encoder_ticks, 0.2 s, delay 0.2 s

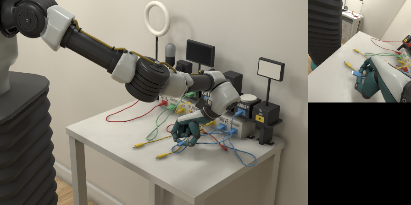R joints -2 62 62 103 -92 -85, 239 -540 35, -29 15 -95, 46 89 0, 1, tips 18 35 105, 19 57 107, 7 45 62, -11 43 55, -22 43 50. Torso joints 422. Base. Camera -1128 -805 809, 88 23 -41, 26 -97 1
2031,2757,2758,3222,1000,1079,1,18,35,105,19,57,107,7,45,62,-11,43,55,-22,43,50,422,0,0,2048

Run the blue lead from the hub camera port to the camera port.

2008,2781,2855,3283,1139,1301,0,19,46,99,21,47,101,7,45,61,-10,43,55,-22,42,51,422,0,0,2048
